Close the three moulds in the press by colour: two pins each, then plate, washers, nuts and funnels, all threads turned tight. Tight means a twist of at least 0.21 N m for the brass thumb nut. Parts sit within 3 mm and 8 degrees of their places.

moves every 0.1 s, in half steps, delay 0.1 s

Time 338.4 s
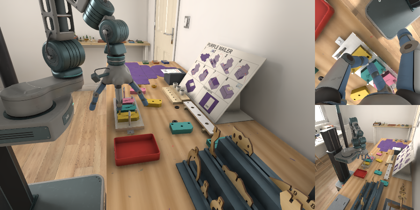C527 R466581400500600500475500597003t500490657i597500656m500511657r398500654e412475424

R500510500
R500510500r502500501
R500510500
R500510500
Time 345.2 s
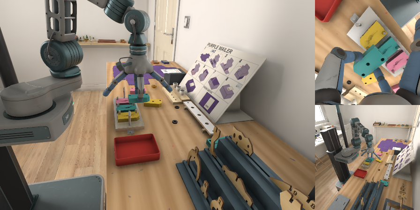C527 R481574409501600500477501597043t500472656i624500638m500534660r374500636e421476423

R444526527500498502500
R474534511
R493524503
R498508502
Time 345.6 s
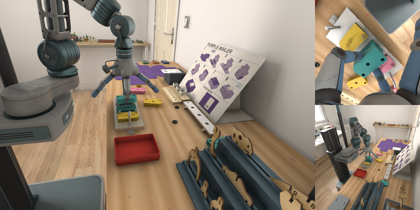C527 R471579414501600500476500597043t500472656i624500638m500534660r374500636e410475427

hold
hold
R502500498500500502500
R500504498505500503500
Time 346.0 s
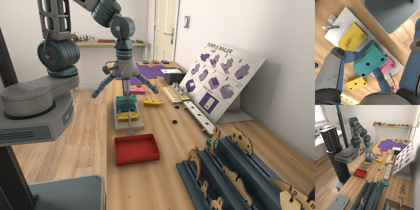C527 R471579415501600500476500597043t500472656i624500638m500534660r374500636e411475427

R501508496509500502500
R501508496509500502500
R500508498
R500510500
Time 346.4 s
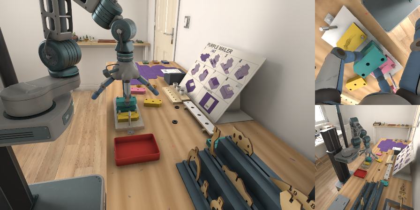C527 R471581414498600505475495597043t500472656i624500638m500534660r374500636e414476425

R500510500502500500500
R500510498
R500508498
R500508500
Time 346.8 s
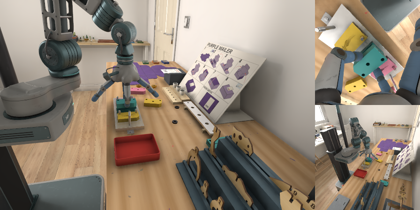C527 R471583414499600506475494597043t500472656i624500638m500534660r374500636e415476425

R500510500
R500510500
R500508500
R500504500
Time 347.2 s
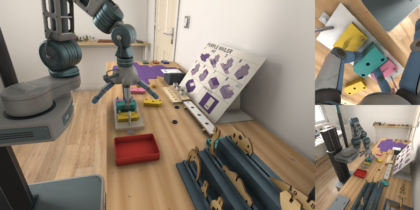C527 R471585414499600506475494597043t500472656i624500638m500534660r374500636e417476424

hold
hold
Rt500500501i501500499m500497499
R500500500t500501500i501500500m500501500
R500498500t500498500i501500500m500502500
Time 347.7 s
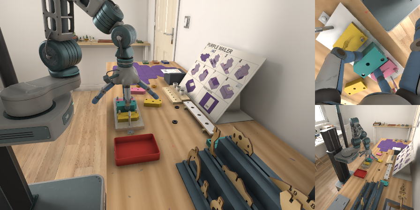C527 R471585414499600506475494597044t500471657i624500638m500534660r374500636e417476424

R500494500t500497499i499500500m500504500
R498476502498502500500t500489500i499500501m500510499r500500501
R499456506498508500500t500476500m500519497r501500501
R504442530500528500500t500476501m500520498r502500502
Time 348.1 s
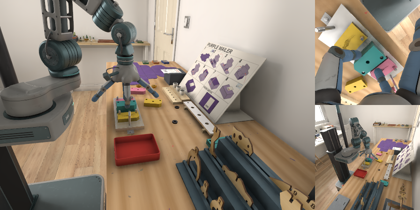C527 R471582414498600505477495597057t500465657i624500638m500541660r374500636e415476425

R507440556500550500500m500514498
R509456578498564500500m500506499
R509474588498570500500
R511490588498570500500
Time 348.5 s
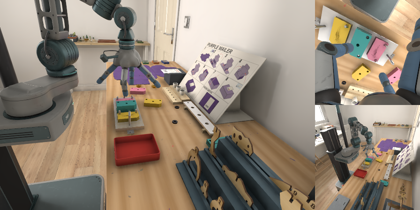C527 R472571427501600504514496599094t500444657i624500638m500557658r376500637e407475428

R510496584500570500500
R510500582500572502500
R510502582500572502500
R510504582500570500500
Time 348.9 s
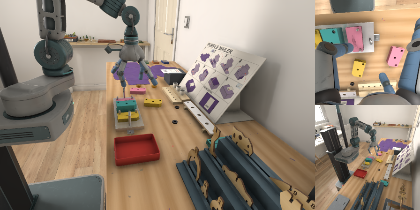C527 R474570444501600502561498579094t500444657i624500638m500557658r376500638e408476431

R510508584500570500500
R510518584500572500500e528518537
R510530582500570502500e530522541
R507546570500564502500
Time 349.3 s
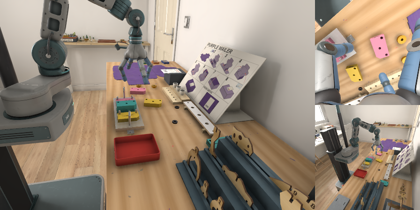C527 R476573462501600500592499538094t500444657i624500638m500557658r376500638e414478437

R506558552502554500500
R505556527502536500500
R502544510502518500500
R502524500502508500500
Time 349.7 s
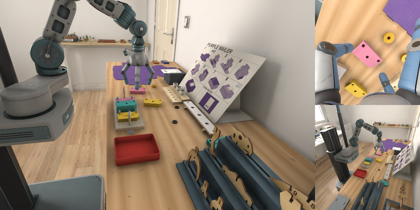C527 R477584472500600499600500505094t500444657i624500638m500557658r376500638e421483444

R500508498
hold
hold
R502510500
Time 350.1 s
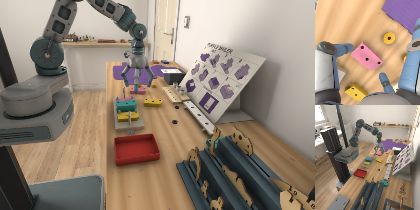C527 R477586472500600500600500503094t500444657i624500638m500557658r376500638e422484445

R502518498
R500524498
R500526498
R500522500
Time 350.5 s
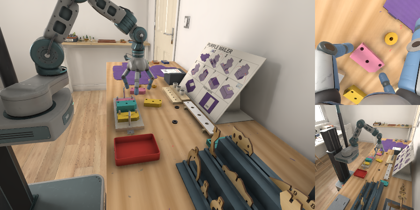C527 R477590471500600500600500503094t500444657i624500638m500557658r376500638e423485445

R500516500
R500508500
hold
hold
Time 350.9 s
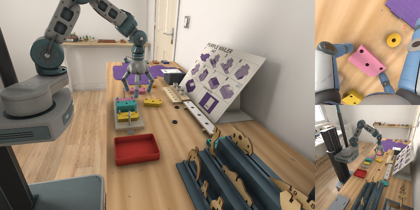C527 R477593471500600500600500503094t500444657i624500638m500557658r376500638e425486446

hold
Rt500511500i502500498m500488500r498500498
hold
Ri502500498m500490500
Rt500505500m500494500
Rt500507500m500491499
Rt500509499m500487498
Rt500511498m500484497
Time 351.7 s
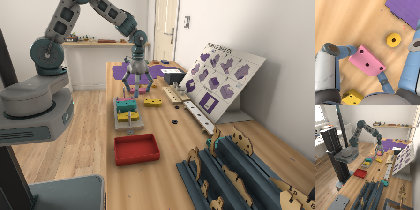C527 R477593471500600500600500503077t500453658i626500636m500549658r374500636e425486446

Rt500512498
Rt500514497
Rt500514496
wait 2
R500476500
R499450496500498500500
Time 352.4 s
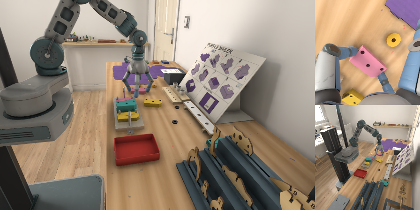C527 R477593471500600500600500503076t500456657i626500636m500551658r374500636e425486446

R492430471500494500500
R485422442500490500500
R477422415500488500500
R472428399498484500500
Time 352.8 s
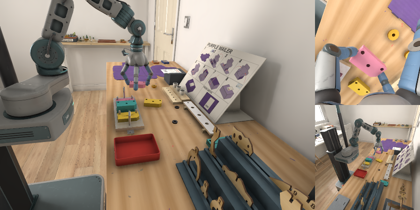C527 R475578464501600500600499509076t500456657i626500636m500552659r374500636e414479438

R471436392498482502500
R470444390498484502500
R471464392498486502500
R473492401498488502500
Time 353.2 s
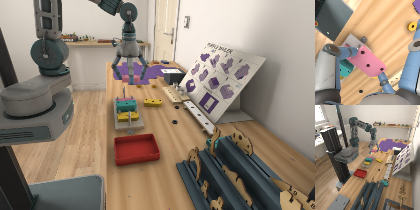C527 R470566444501600501598499519076t500456657i626500636m500552659r374500636e403475432

R484538438
R493574477498498500500
R499576496
R500554500
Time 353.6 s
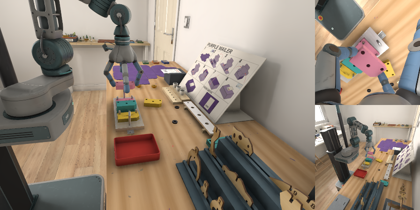C527 R466574431500600500597500525076t500456657i626500636m500552659r374500636e404475430

R500526500
R500508500
hold
hold
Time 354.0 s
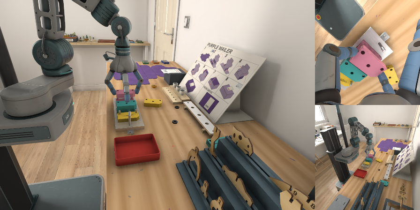C527 R466580431500600500597500525076t500456657i626500636m500552659r374500636e406475430

hold
R498504498
R496508499
R498508498500498500500
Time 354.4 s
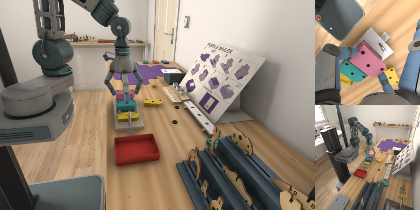C527 R466580430500600500597500525076t500456657i626500636m500552659r374500636e406475430

R500508498
R500510498
R500510500
R500508500
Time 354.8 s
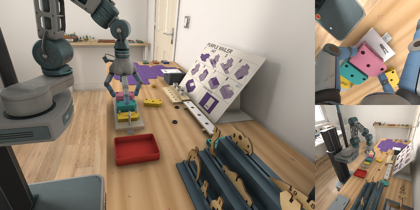C527 R466582430500600500597500526076t500456657i626500636m500552659r374500636e407475430

R500508500
R500508500
R500510500
R500510500
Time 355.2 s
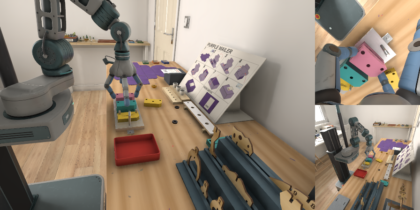C527 R466584430500600500597500526076t500456657i626500636m500552659r374500636e408476430

R500508500
R500504500
hold
hold
Rt500499500m500497499
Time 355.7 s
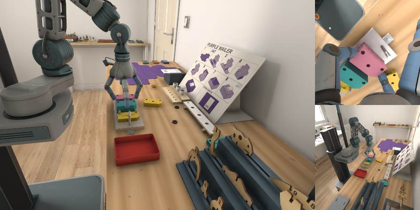C527 R466585430501600500597500526076t500456657i626500636m500552659r374500636e409476430

R500500500t500499500m500499500
R500498500t500498500m500502500
R500492500t500497500m500504500
R502474500500502502500t500489500i499500501m500508500r501500501
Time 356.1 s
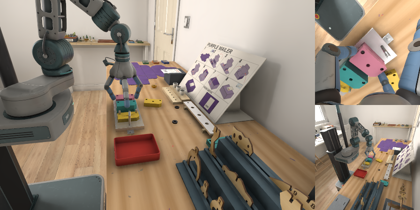C527 R466585430500600500597500526081t500453657i626500636m500554659r374500636e408476430

R508458500500504500500t500489500m500507499
R542460508500512500500t500492500i498500502m500502499r502500502
R581474517500520500500t500498500m500498499e558514505
R608494522500528502500
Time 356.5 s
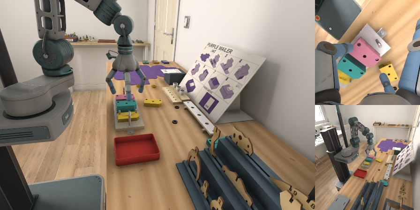C527 R472578432500600500598500520097t500443657i625500637m500559658r375500637e408475430

R610508523500530500500
R604522521500528498500
R585532518502524498500
R551536512502514498500
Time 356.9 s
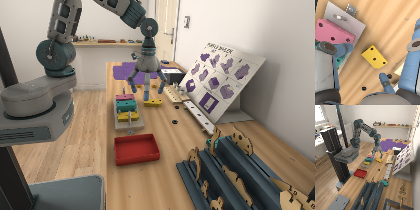C527 R494580436499600499600501499094t500444657i624500638m500557657r376500638e428481431

R523536504502506498500
R508524500
R502508500502502500500
hold
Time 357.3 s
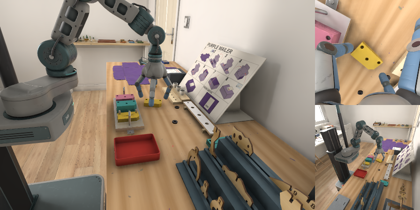C527 R499586437500600500600500494094t500444657i624500638m500557657r376500638e437484431

hold
R500510498
R500518498
R500524498
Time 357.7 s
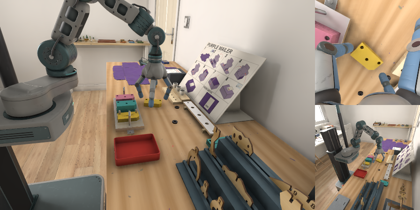C527 R499587437500600500600500494094t500444657i624500638m500557657r376500638e437484431

R500524500
R498522500
R500516500
R500508500
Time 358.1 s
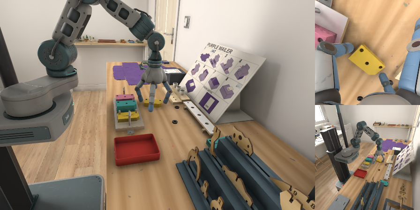C527 R499592437500600500600500494094t500444657i624500638m500557657r376500638e439486431

hold
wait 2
Rt500511500i502500498m500488500r498500498
hold
Rm500490500
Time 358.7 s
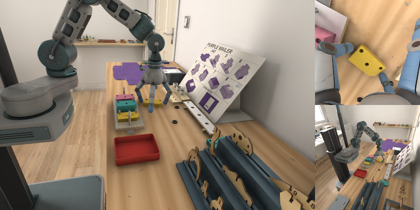C527 R499593437500600500600500494091t500445657i624500638m500555657r376500637e440486431

Rt500506500m500495500
Rt500508500m500491499
Rt500510500m500487499
Rt500511499m500485498
R500502500t500512498m500484497
Rt500512496
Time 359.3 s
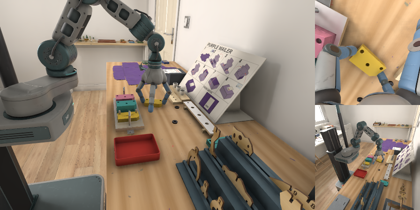C527 R499593437500600500600500494077t500454659i626500636m500550658r374500636e440486431

Rt500513495
hold
hold
R500478500
R497452496498498500500
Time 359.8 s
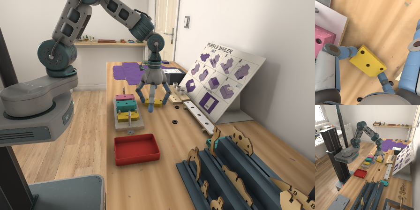C527 R498593437500600500600500494076t500456657i626500636m500551658r374500636e440486431

R485432476498494500500
R468428449500488500500
R452442420500482500500
R438460402500478500500
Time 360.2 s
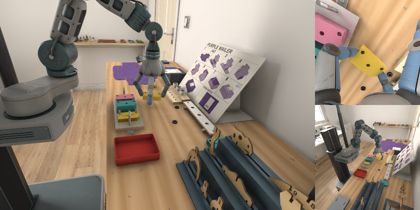C527 R495581432500600500600500498076t500456656i626500636m500552658r374500636e431481429

R432474393500474502500
R432482391498474502500
R438494400498478502500
R447506417498482502500
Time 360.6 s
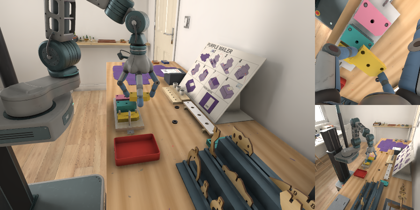C527 R482574411501600500599499516076t500456656i626500636m500552658r374500636e419476424

R465522448
R485532474498496500500
R495526493
hold
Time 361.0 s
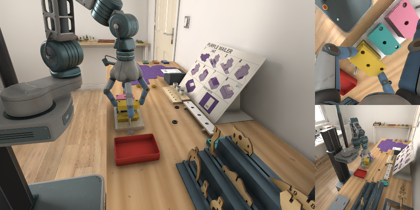C527 R474578399501600500597499525076t500456656i626500636m500552658r374500636e417476423

R500500500
hold
hold
R500504500
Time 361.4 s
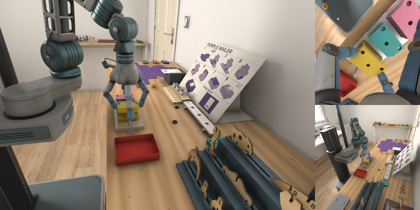C527 R474579399500600500597500525076t500456656i626500636m500552658r374500636e417476422

R500508500
R500510500
R498508500
R500508500
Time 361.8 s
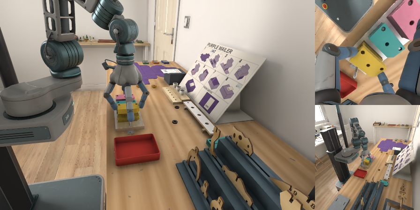C527 R474580399500600500597500525076t500456656i626500636m500552658r374500636e418476422

R500510500
R500510500
R498510500
R500508500
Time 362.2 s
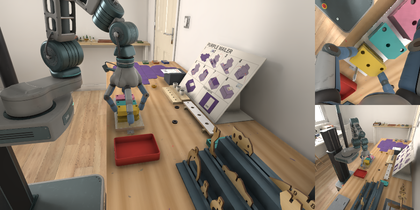C527 R474583399500600500597500525076t500456656i626500636m500552658r374500636e419476422

R500508500
R500510500
R500510498
hold
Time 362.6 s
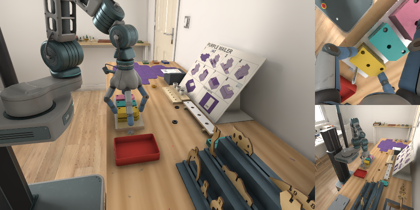C527 R474585399500600500597500525076t500456656i626500636m500552658r374500636e420476421

hold
hold
R500500500t500499501m500497500
R500500500500500502500t500501500m500501500
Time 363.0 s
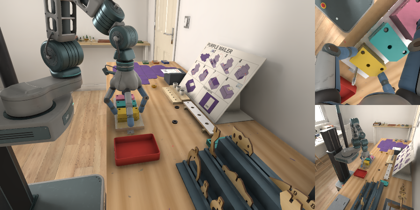C527 R474585399501600500597499525076t500456656i626500636m500552658r374500636e421476421

R500498500t500498500m500502500
R500494500t500497499m500504500
R500486500t500490500i499500501m500506500r501500501
R500478500t500490500m500505499
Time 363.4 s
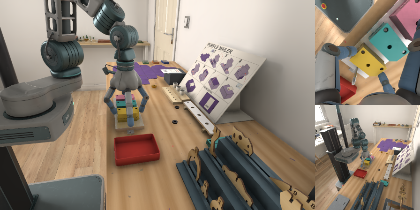C527 R474585399500600500597500525081t500454657i626500636m500554658r374500636e421476421

R500468500t500493501i498500502m500501499r502500502
R500460500
R500456500
R500460500m500499500
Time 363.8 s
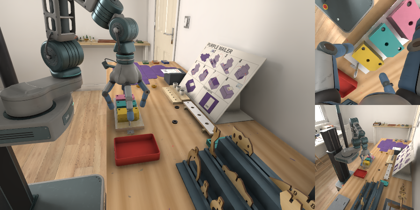C527 R474578399500600500597500525094t500444657i625500637m500557658r375500637e417476423

R500470500m500499500
R502480500
R500490500
hold
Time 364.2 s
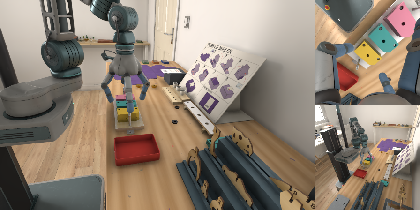C527 R474571399500600500597500525093t500444658i624500638m500557658r376500638e414475424

R500500500
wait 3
Rt500498501i498500502m500501501r502500502
Rt500489502i491500507m500511502r509500507
Rt500478502i481500514m500524502r519500514
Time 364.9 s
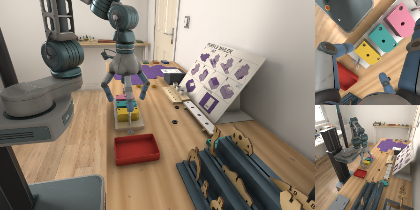C527 R474571399500600500597500525095t500443658i624500639m500557658r376500638e414475424

Rt500470501i474500517m500529501r526500517
Rt500473498i476500514m500528498r524500514
Rt500483497
hold
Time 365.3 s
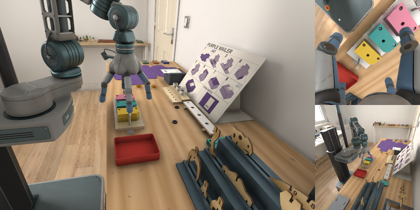C527 R474571399500600500597500525158t500411659i598500656m500587659r402500655e414475424

Ri497500501
hold
R506494501500498500500t500512500i488500500m500489500r512500500
R516482501500494500500r512500500
R538476505500490500500t500512500i489500500m500489500r511500500
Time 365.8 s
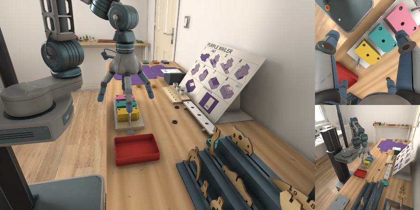C527 R474571399500600500597500525160t500409658i591500658m500591658r408500658e414475424

R563480508500484500500t500511499i490500499m500491499r511500499
R582490511500480500500t500512500i490500499m500490499r511500500e562512486
R592496511500476500500t500512500i489500500m500490500r511500500
R592500515500474500500t500513500i489500500m500489500r512500500
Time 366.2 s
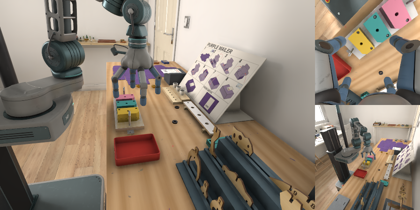C527 R486567400500600500594501535132t500426657i577500658m500577658r424500658e422477422

R598504512502472498500t500512500i488500500m500488500r512500500
R596504512502470498500t500512500i489500500m500489500r511500500
R594502512500470498500t500512500i489500500m500489500r512500500
R596504512500470498500t500511500i488500500m500489500r512500500
